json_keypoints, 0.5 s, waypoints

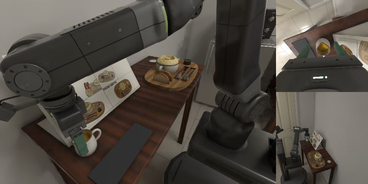R 401 439 66, 0 0 -100, 98 -20 0, 82. Base. Camera 122 530 365, 50 -67 -54, -81 -59 -2
{"arm": {"points": [401.3, 439.6, 186.0, 351.0, 449.5, 66.1, 450.9, 429.2, 65.8]}, "base": [0.0, 0.0, 0.000]}

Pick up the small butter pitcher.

{"arm": {"points": [397.8, 418.6, 190.1, 352.7, 443.8, 71.3, 448.4, 425.3, 71.1]}}
